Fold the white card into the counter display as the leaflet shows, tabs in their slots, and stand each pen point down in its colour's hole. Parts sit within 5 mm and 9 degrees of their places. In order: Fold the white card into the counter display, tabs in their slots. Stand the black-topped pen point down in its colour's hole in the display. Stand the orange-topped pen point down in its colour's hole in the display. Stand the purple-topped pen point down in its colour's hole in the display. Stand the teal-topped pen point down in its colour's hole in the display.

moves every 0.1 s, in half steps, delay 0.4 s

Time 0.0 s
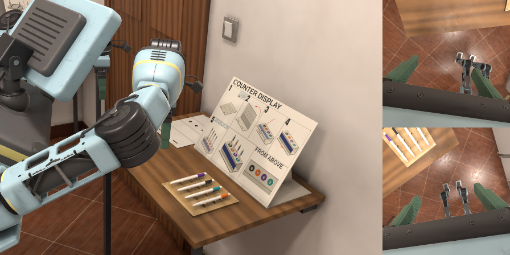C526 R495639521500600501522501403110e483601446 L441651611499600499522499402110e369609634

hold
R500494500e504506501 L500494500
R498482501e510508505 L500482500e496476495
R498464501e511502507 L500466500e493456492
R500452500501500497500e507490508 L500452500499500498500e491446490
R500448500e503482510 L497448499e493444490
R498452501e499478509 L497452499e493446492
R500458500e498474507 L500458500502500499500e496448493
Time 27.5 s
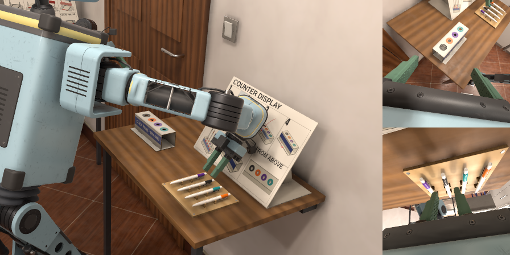C526 R533698575447578466555501416033e534623530 L447660678563571468454501411110e345657687

hold
R497508499
R497520497
R496534493499502498500
R493544492
R494536495499502498500
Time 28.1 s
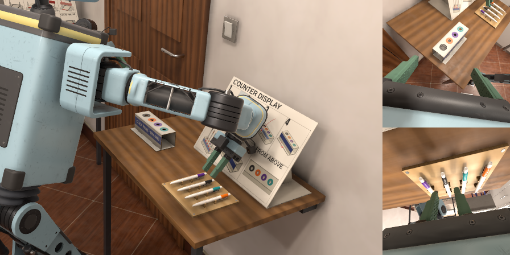C526 R533698575447578466555501416033e533623529 L447660678563571468454501411110e345657687

R497520499
hold
R500502500
R500500500502500499468
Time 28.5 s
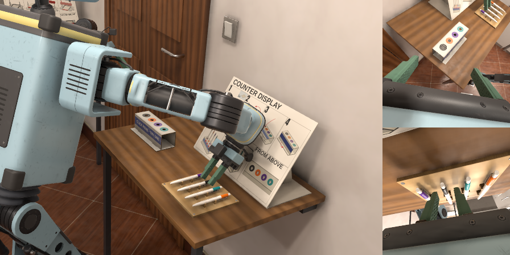C526 R532705573448578466554500416033e534624530 L447660678563571468454501411110e345657687

hold
hold
hold
hold
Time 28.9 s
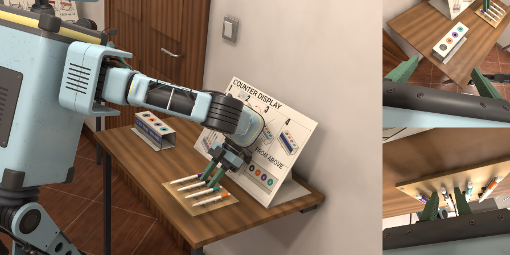C526 R532707573448579467554499416033e534625531 L447660678563571468454501411110e345657687

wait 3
R500486500
R501466502
R497444503497502499500
R492428509492508496500
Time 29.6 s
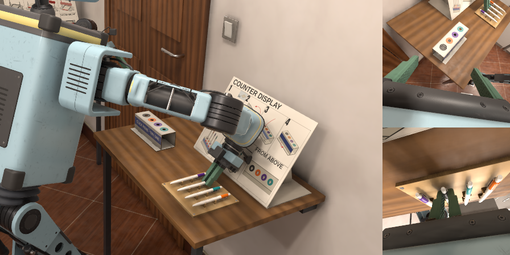C526 R532707573448579467554500416010e533625530 L447660678563571468454501411110e345657687

R478430524482522489500
R462440539471534482500
R447452552461544477500
R441456560456552472500
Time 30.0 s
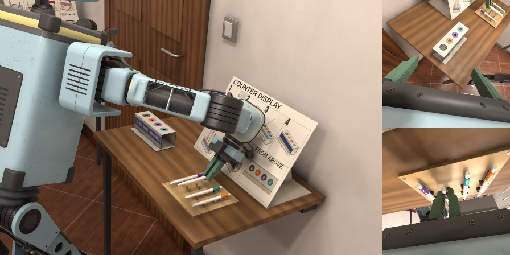C526 R532700574448579467553499415010e533623528 L447660678563571468454501411110e345657687

R438458563453556471500e513492555
R438458561452556469500
R438456561452556469500
R436458564452558469500
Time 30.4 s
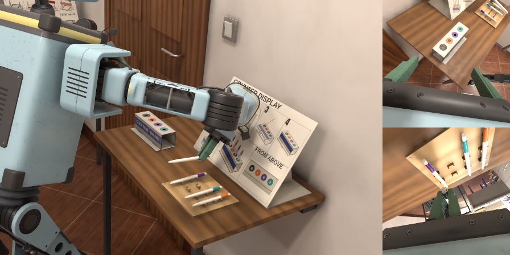C526 R526688580450579464536481408010e534621530 L447660678563571468454501411110e345657687

R436458564454558468500
R439460565452556469500
R444464568452556469500e495480585
R449470572454556468500
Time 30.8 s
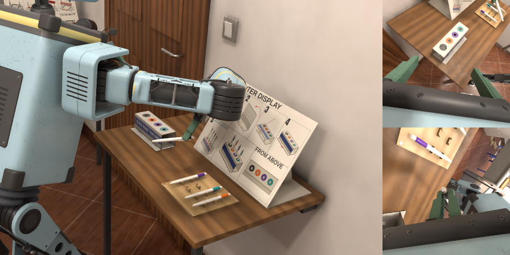C526 R511677595452576456485444419010e536620543 L447660678563571468454501411110e345657687

R457476578454556468500
R461482582454556468500
R463484583454556468500
R464482585454556468500
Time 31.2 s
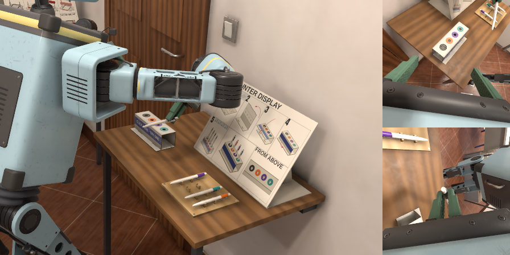C526 R497669609449571451442430458010e536618561 L447660678563571468454501411110e345657687

R464484585454556468500e464478580
R464484585454556468500e459478578
R464484585454556468500e456480573
R464486585455554470500
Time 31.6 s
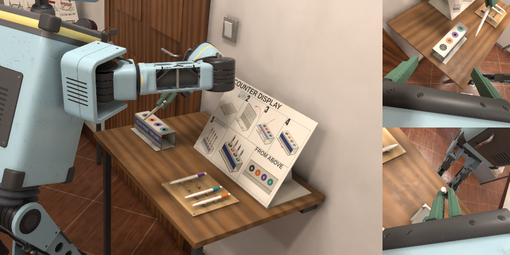C526 R488664626445566450420441510010e532614579 L447660678563571468454501411110e345657687

R469494581463546474500
R476502577471538480500
R485516567481524487500
R493526559492510494500
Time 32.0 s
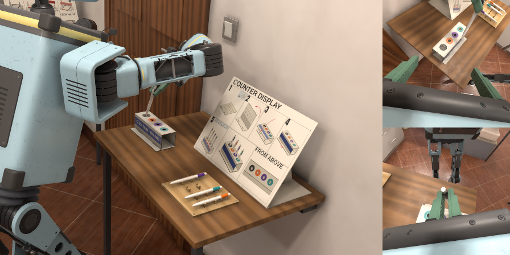C526 R481660645439563452425472560010e523610597 L447660678563571468454501411110e345657687

R499524544
R500518527
R500508513
R501504504500500500500
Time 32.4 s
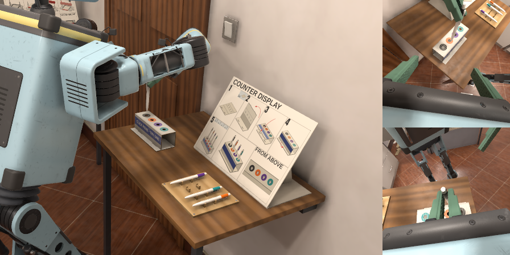C526 R475660660435561455442498581010e512611611 L447660678563571468454501411110e345657687

R500500500
hold
R500500500
R500504500
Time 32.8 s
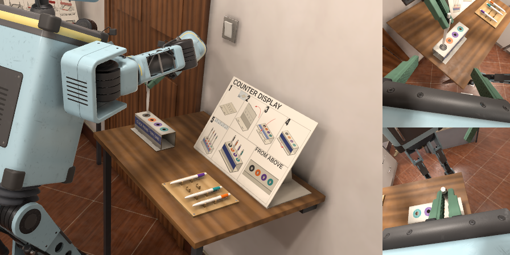C526 R475664668435561455443500582010e504616618 L447660678563571468454501411110e345657687

R499510498499500503500
R499524496
R497538497499500503500
R497548499499500503500
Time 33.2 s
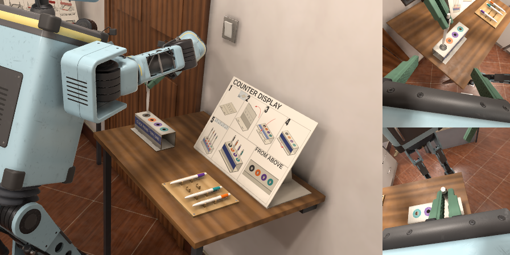C526 R475664668435561455443500582010e504616618 L447660678563571468454501411110e345657687

R498554501
R499556498
R499554498
R500538500
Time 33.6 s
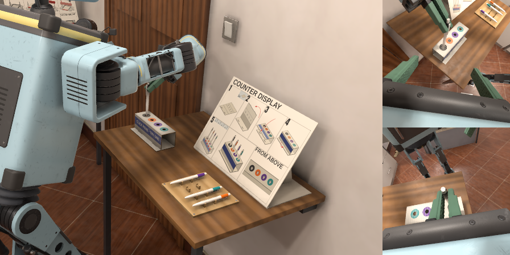C526 R475669668434560455443500582010e503619618 L447660678563571468454501411110e345657687

R500520500
hold
hold
hold
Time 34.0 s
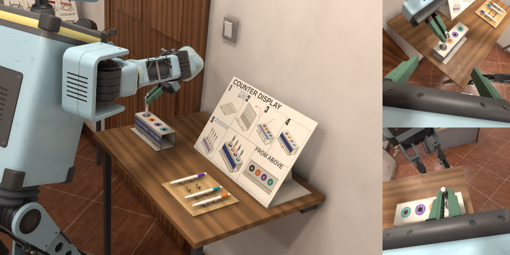C526 R474681668433559455443500582010e500627620 L447660678563571468454501411110e345657687

R500502500500500500521
hold
hold
hold
